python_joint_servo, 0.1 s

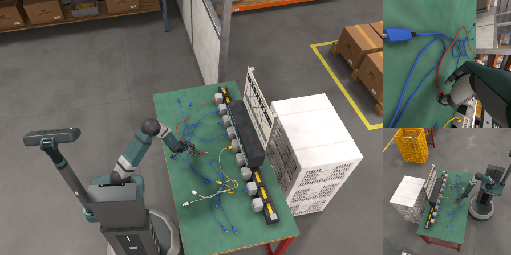R joints 49 40 122 -27 -64, 390 -419 29, -17 -63 -76, 98 -4 -19, 19, tips 15 25 124, 15 74 126, 6 44 75. Torso joints 628. Base. Camera -798 -381 1874, 60 -1 -80, -5 -100 -2
arm.servo_j([0.859, 0.706, 2.132, -0.467, -1.113])
arm.gripper.move(0.019)
arm.move_thumb(0.015, 0.025, 0.124)
arm.move_index(0.015, 0.074, 0.126)
arm.move_middle(0.006, 0.044, 0.075)
torso.move(0.628)
base.move(0.000, 0.000, 0.000)

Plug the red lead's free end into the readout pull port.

arm.servo_j([0.858, 0.614, 2.152, -0.392, -1.113])
arm.gripper.move(0.017)
arm.move_thumb(0.015, 0.024, 0.125)
arm.move_index(0.015, 0.070, 0.126)
